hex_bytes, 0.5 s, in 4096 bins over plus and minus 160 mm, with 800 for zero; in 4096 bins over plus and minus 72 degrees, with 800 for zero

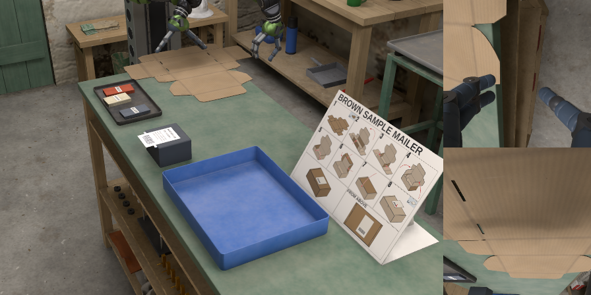R -168 973 2252, 10 90 -42, 91 9 40, 126, tips 0 -104 126, 12 103 129, -12 104 128. L 168 954 2171, -31 92 -23, 85 38 37, 55, tips 0 37 146, 12 -35 147, -12 -35 146. Base. Camera 1878, 0 54 84, 100 0 0

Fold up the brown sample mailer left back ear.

8277DA7DA8007FC8000008008008008008008008008008008337CC7E07FC7F98039038008008008008008008008008002876497D7
